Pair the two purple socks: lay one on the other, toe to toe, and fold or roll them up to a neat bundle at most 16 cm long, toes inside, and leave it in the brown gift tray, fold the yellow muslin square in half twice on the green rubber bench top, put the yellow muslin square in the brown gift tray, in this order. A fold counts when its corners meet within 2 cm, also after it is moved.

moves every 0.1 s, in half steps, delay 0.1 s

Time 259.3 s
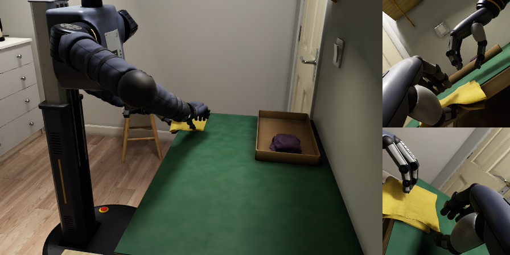C523 R506628567519586548531449580030t515524624i521569625m504569625r487570621l473572609e468562459 L487634589575558469447582522030t515476624i521431625m504431625r487430621l472429610e371601643

R510506482e471534488
Re496504498
Re500500500
hold
hold
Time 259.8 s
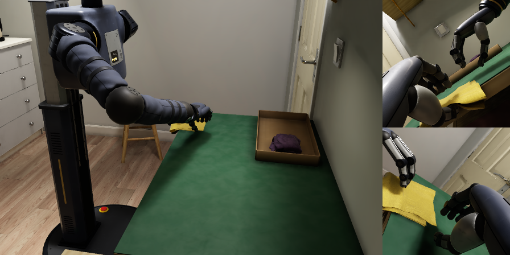C523 R507628565518586547531450581030t515524624i521569625m504569625r487570621l473572609e460571455 L487634589575558469447582522030t515476624i521431625m504431625r487430621l472429610e371601643

R494498516503502498500e542450518
R492500529505508497500e569420534
R493500530503512498500e561434540
R493506526503514498500e542466537
R490506525505512497500e529490531
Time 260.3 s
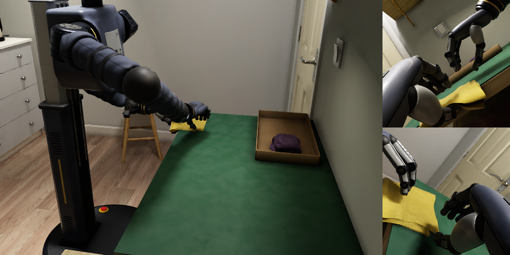C523 R506628570523585548535447577030t515524624i521569625m504569625r487570621l473572609e470560461 L487634589575558469447582522030t515476624i521431625m504431625r487430621l472429610e371601643

R492506524506510498500e522502527
R496508517e512508519
R501512509e505512511
R502516503e500514504
R500516500e499512503
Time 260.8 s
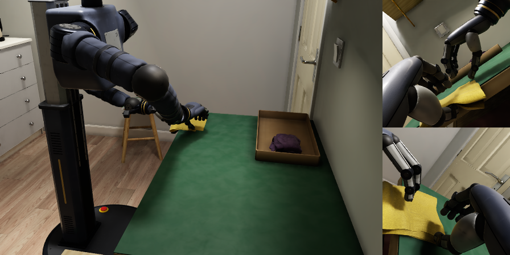C523 R505631575526583550539444573030t515524624i521569625m504569625r487570621l473572609e475560467 L487634589575558469447582522030t515476624i521431625m504431625r487430621l472429610e371601643

R498510501e498510501
R500504500e498506501
R507502503e501502502
R514502503t501498500e502502503
R517502504t500497500e502504503
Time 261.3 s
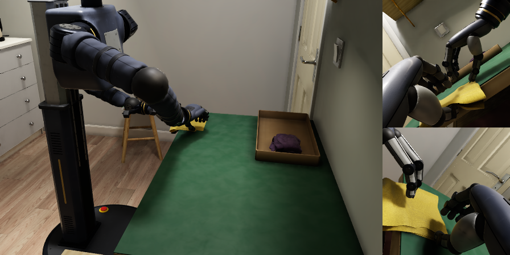C523 R506632575526583550539444573028t515526624i521569625m504569625r487570621l473572609e475562467 L486634588575558469447582522030t515476624i521431625m504431625r487430621l472429610e371601643

R518502503t499497501e500508504
R517502504t499496501e500508504
R517502504
R517502504t498496501
R517502504
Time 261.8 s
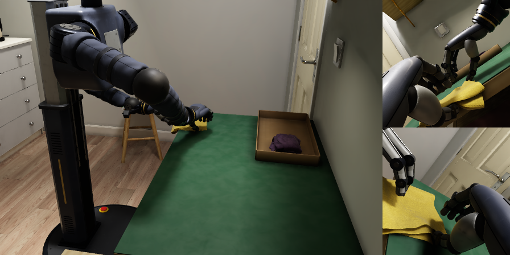C523 R510632576526583550539444573029t517525624i521569625m504569625r487570621l473572609e475563468 L486634588575558469447582522030t515476624i521431625m504431625r487430621l472429610e371601643

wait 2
R503504501t497496500
hold
Rt497496500
hold
R499502498
R498492497
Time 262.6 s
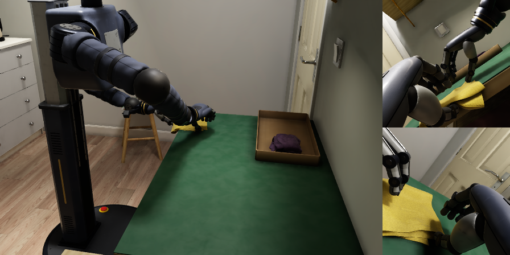C523 R512632576526583550539444573030t515525624i521569625m504569625r487570621l473572609e476563469 L486634588575558469447582522030t515476624i521431625m504431625r487430621l472429610e371601643

R494484494
R482486495t500499500
R472494494t501502500
R473502496
R480506498t501502500
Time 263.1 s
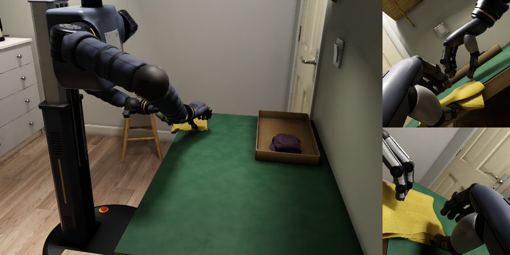C523 R507630575526583550539444573032t514522625i521569625m504569625r487570621l473572609e475560467 L486634588575558469447582522030t515476624i521431625m504431625r487430621l472429610e371601643

R488512500
R494516502t501501500
R497512502
R501504502
R507504503
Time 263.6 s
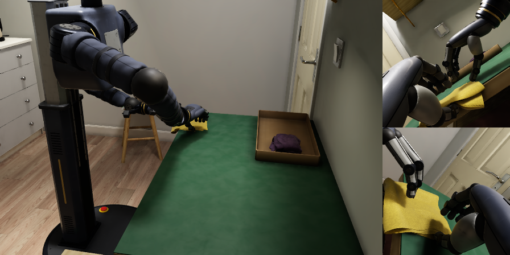C523 R505632574526583550539444573029t514525624i521569625m504569625r487570621l473572609e475562467 L486634588575558469447582522030t515476624i521431625m504431625r487430621l472429610e371601643

R513504501
R517504501
R517502501t499498500
R518502503
R517502501t498497500
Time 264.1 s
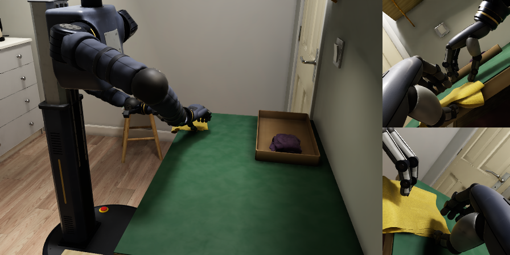C523 R508632575526583550539444573028t517526624i521569625m504569625r487570621l473572609e475563467 L486634588575558469447582522030t515476624i521431625m504431625r487430621l472429610e371601643

R516502499
R514502500t497496501
R510502501
R504502500t496496501
hold
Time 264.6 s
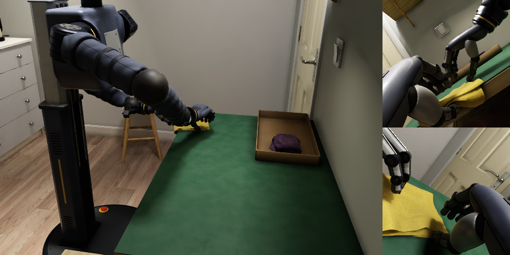C523 R511632575526583550539444573029t516525624i521569625m504569625r487570621l473572609e475563468 L486634588575558469447582522030t515476624i521431625m504431625r487430621l472429610e371601643

hold
Rt496495500
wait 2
Lt500501500i500499500m500499500r500499500l500499500
L502504496503500505500t500504500i500496500m500496500r500496500l500496500
R502504499t497495501 L504506495505500511500i500496500l500496500
L506506494506500513500t500506500i500494500m500494500r500494500l500494500
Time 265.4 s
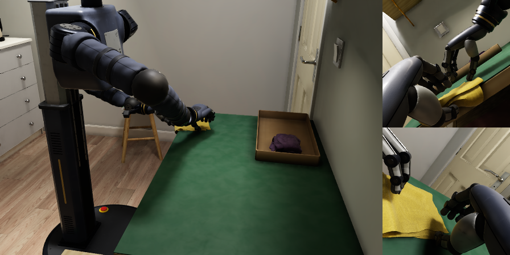C523 R511632575526583550539444573030t515525624i521569625m504569625r487570621l473572609e475563468 L486634588575559469446581523032t515477624i521430625m504429625r487429622l472427610e371601643

L507508493505500511500t500504500i500496500m500496500r500496500
L507510493504500510500t500504500i500496500m500496500r500496500l500496500
Rt497494501 L510508494
L513508491501500502500
L517510489
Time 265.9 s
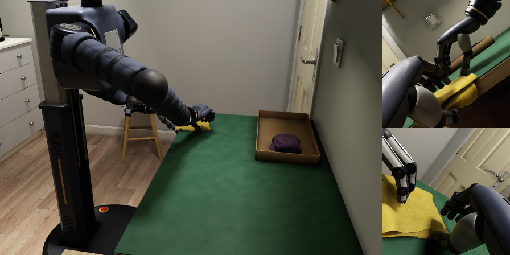C523 R511632575526583550539444573029t515525624i521569625m504569625r487570621l473572609e475563468 L488637587569566471439575526046t515483624i521423625m504423625r487422622l472420610e372602641

L515512493
L511512495
L506512498
Rt497493500 L502514499
hold
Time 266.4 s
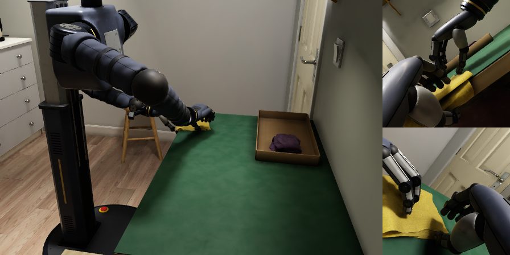C523 R511632575526583550539444573029t515525625i521569625m504569625r487570621l473572609e475563468 L491640585569567472439574526046t515484624i521423625m504422625r487422622l472420610e375605639

hold
L497500502
Rt497493501 L489500502
L487502501
L487500501
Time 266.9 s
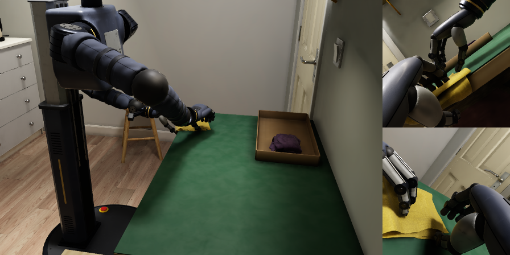C523 R511632575526583550539444573030t515524624i521569625m504569625r487570621l473572609e475563468 L490641585569567472439574526046t515484624i521423625m504422625r487422622l472420610e374605639

L488500503
L488500503
Rt497493501 L488500503
L487500501
hold
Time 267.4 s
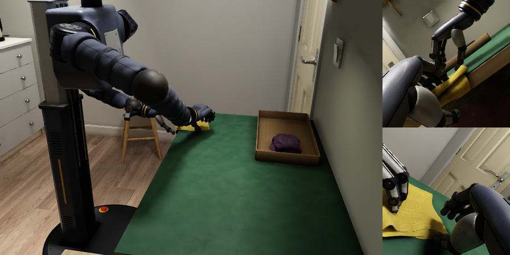C523 R511632575526583550539444573030t515524624i521569625m504569625r487570621l473572609e475563468 L486641586569567472439574526046t515484624i521422625m504422625r487422622l472420610e371602640

hold
Rt497493501
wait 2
L504494500
L510488496
L515490490
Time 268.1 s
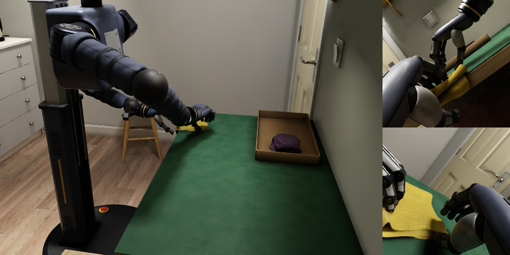C523 R511632575526583550539444573030t515524625i521569625m504569625r487570621l473572609e475563468 L486640586569567472439574526046t515484624i521422625m504422625r487422622l472420610e371601640

L520496487
L519502488
L513506491
L507510496
L503512498
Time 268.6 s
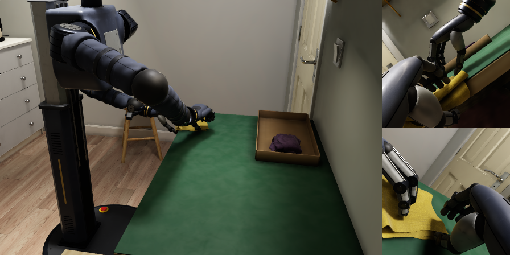C523 R511632575526583550539444573030t515524625i521569625m504569625r487570621l473572609e475563468 L490639583569567472439574526046t515484624i521422625m504422625r487422622l472420610e373605638

L500510500
hold
L496502500
L492502503i500501500
L488500503i500502500m500501500
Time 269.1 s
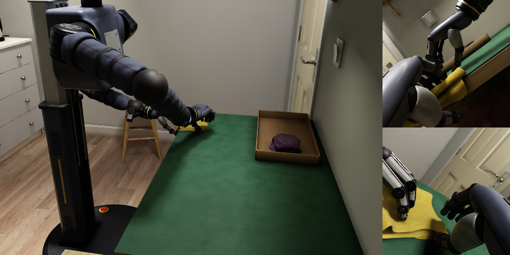C523 R511632575526583550539444573030t515524625i521569625m504569625r487570621l473572609e475563468 L489641583569567472439575526047t515484624i521421625m504422625r487422622l472420610e374605637

L488500503
L488502503
Rt497492500 L489502502i500502500
L493502500
L497500499i500503500
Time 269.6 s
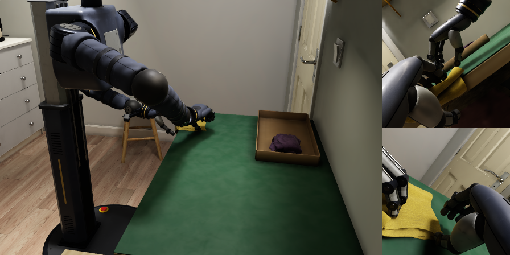C523 R511632575526583550539444573030t515524624i521569625m504569625r487570621l473572609e475563468 L486641584569567472439575526047t515484624i521422625m504422625r487422622l472420610e371603638

hold
Li501503500
Rt497493501
hold
Li500503500
hold
L498500497
L495496492
L490496488
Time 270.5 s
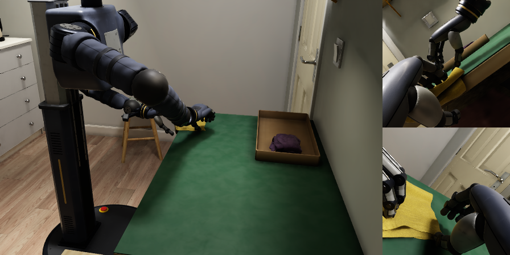C523 R511632575526583550539444573030t515524624i521569625m504569625r487570621l473572609e475563468 L485641584569567472439575526046t515484624i521423626m504423625r487422622l472420610e371602638

L487498487
L484498489
Rt498493501 L481498493i500499500
L481498496i500498500
L483496499
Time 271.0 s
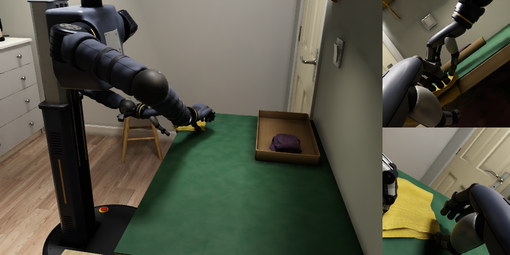C523 R511632575526583550539444573030t515524624i521569625m504569625r487570621l473572609e475563468 L481640581569567472439574526046t515484624i521424626m504423625r487422622l472420610e368599636

Rt498494501 L489488505
L498480511
L508480516
L516482518
L513490513
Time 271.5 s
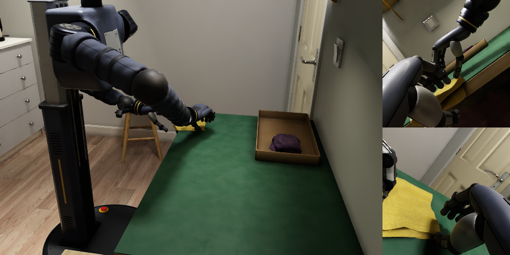C523 R511632575526583550539444573030t515524624i521569625m504569625r487570621l473572609e475563468 L480636583569567472439574526046t515484624i521423626m504423625r487422622l472420610e365596638

hold
hold
hold
L504508500497500495500t500503500i500496500m500496500r500497500l500497500
L510514501496500490500t500504500r500496500l500496500
L514516503495500489500t500505500i500495500m500495500r500495500l500495500
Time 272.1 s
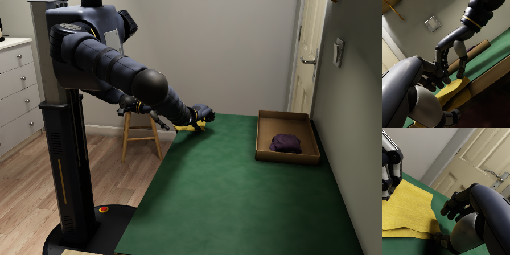C523 R511632575526583550539444573030t515525624i521569625m504569625r487570621l473572609e475563468 L481636584570565471440576525048t515484624i521422626m504422625r487421622l472419610e367597639

L518514505495500489500
Rt497494501 L522512505496500490500t500503500i500497500m500498500
L527510504498500494500m500498500r500498500l500499500
L531508504498500497500
L531506504498500497500r501500500
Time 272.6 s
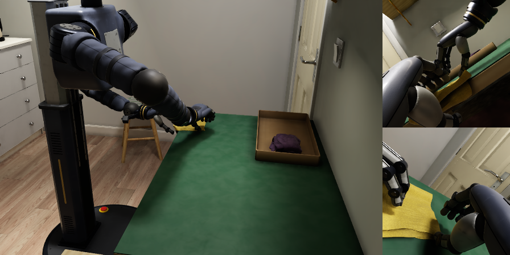C523 R511632575526583550539444573030t515525625i521569625m504569625r487570621l473572609e475563468 L486639586575558469447582523059t514490624i522416626m504417625r487416622l472414610e372603640

L521502503498500497500
Rt497493500 Lt501498500i499502500m500503500r500503500l500503500
L499496503t501494500m500501500
L495494503499500498500t500496500i500502500m500503500r500503500l500501499
L494492502m500501500r500503500l500503499
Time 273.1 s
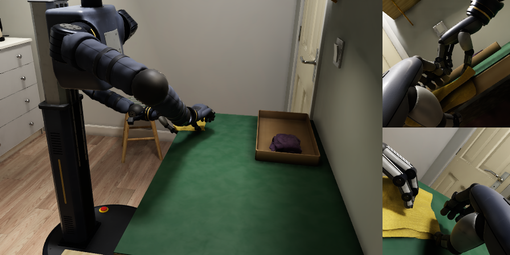C523 R511632575526583550539444573030t515525624i521569625m504569625r487570621l473572609e475563468 L491639586577556468449583522056t515488624i521417626m504417625r487418622l472416610e376606641

L494492502t500493500i500504500m500503500r500505500l500505500
L494492502t500497500i500505500m500505500
L496494500501500497500t500496500i500505500r500504500l500504500
L496494500i500505500m500505500r500503500
L496496500t500497500i500502500m499500500r500505500l500504500
